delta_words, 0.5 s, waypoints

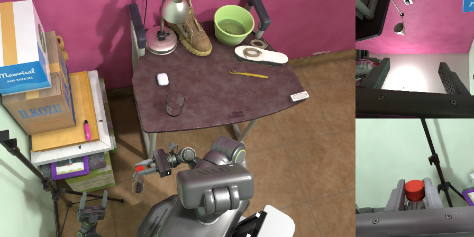R -27 1268 387, -94 -3 -33, -32 29 90, 29. L -212 1399 311, 18 -67 72, -89 -42 -17, 80. Camera 1980, 9 89 44, 99 -10 0

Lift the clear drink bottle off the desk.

R up 126 close 29 L up 126 tipaway 0
